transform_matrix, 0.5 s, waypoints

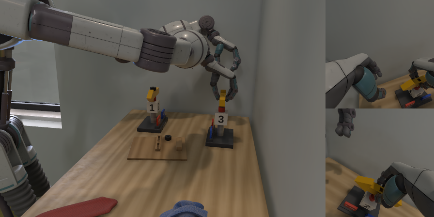R 839 81 206, 2 1 -100, 92 -38 2, 19, tips 21 37 152, 34 77 154, 8 77 154. L 915 254 309, -14 -34 -93, -92 38 0, 41, tips 21 -28 153, 30 -88 154, 6 -89 154. Base. Camera 337 -1180 549, 17 94 -29, 98 -18 0
right matrix: 0.382 0.924 0.025 0.839 0.924 -0.382 0.005 0.081 0.014 0.021 -1.000 0.206; gripper: 0.019; thumb: 0.021 0.037 0.152; index: 0.034 0.077 0.154; middle: 0.008 0.077 0.154
left matrix: -0.354 -0.925 -0.140 0.915 -0.858 0.381 -0.344 0.254 0.371 -0.001 -0.929 0.309; gripper: 0.041; thumb: 0.021 -0.028 0.153; index: 0.030 -0.088 0.154; middle: 0.006 -0.089 0.154
base: 0.000 0.000 0.000

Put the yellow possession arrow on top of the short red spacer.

right matrix: 0.382 0.924 0.024 0.839 0.924 -0.382 0.006 0.081 0.015 0.020 -1.000 0.181; gripper: 0.004; thumb: 0.023 0.051 0.148; index: 0.033 0.069 0.152; middle: 0.008 0.070 0.151
left matrix: -0.354 -0.925 -0.140 0.915 -0.858 0.380 -0.344 0.254 0.371 -0.002 -0.929 0.309; thumb: 0.022 -0.028 0.153
